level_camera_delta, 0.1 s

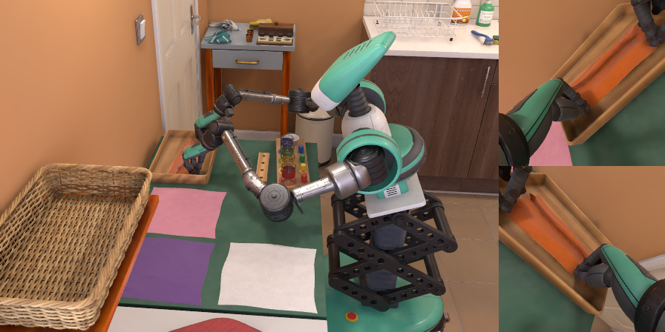R -162 980 1789, -1 100 0, -99 -1 -11, 0, tips 16 45 125, 25 50 126, 6 46 125, -10 43 56, -22 42 51. L -180 980 1584, 0 100 0, 96 0 -29, 0, tips 14 -44 125, 23 -47 125, 6 -49 125, -10 -43 56, -22 -42 51. Base. Camera 1782, 0 52 86, 100 -1 0

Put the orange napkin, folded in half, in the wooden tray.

R501500500500500499500t500509497i498495498m500499498r500500501l501500501 L500499500500500500501t502488496i499502499m500503498r500500501l501500500 B500500500
